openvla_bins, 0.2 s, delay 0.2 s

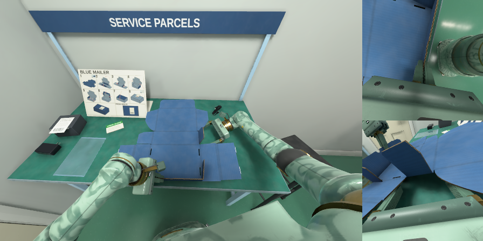R 124 90 661, -88 45 13, -26 -70 67, 110. L -84 237 489, 40 49 77, -3 85 -53, 2. Base. Head -15 46. Camera 586, 0 -69 -72

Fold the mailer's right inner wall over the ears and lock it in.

126 127 114 127 125 139 235 129 128 128 125 128 128 0 128 128 128 128 128
